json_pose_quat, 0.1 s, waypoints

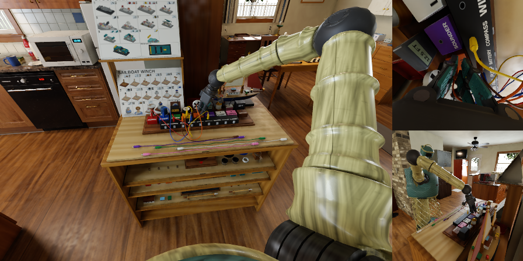R 831 -481 93, 31 18 -93, -47 88 1, 11. Base. Head -29 39. Camera 124 -42 619, 67 -38 -64, -49 -87 0
{"arm": {"position": [0.831, -0.481, 0.093], "rotation": [0.177, -0.236, 0.954, 0.050], "gripper": 0.011}, "base": [0.000, 0.000, 0.000], "head": [-0.514, 0.689]}

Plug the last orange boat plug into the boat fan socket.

{"arm": {"position": [0.831, -0.481, 0.087], "rotation": [0.145, -0.237, 0.960, 0.041], "gripper": 0.000}, "head": [-0.519, 0.679]}
